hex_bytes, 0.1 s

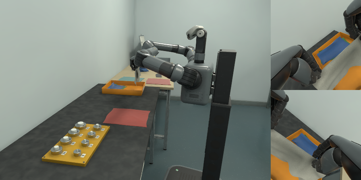R 26 297 1807, -2 100 -9, -100 -1 3, 0, tips 16 44 121, 24 56 124, 6 57 123, -13 53 121. L 3 291 1642, 0 100 9, 97 2 -25, 0, tips 17 -40 122, 24 -48 124, 6 -48 125, -13 -48 121. Base. Camera 523, 0 28 96, 100 -2 0

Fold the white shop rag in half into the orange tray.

76D7DB7FB8008057DDFFF80080080080080080080080080080080080089280F81C800800800FFF800800800800800800800800800800800800800800800
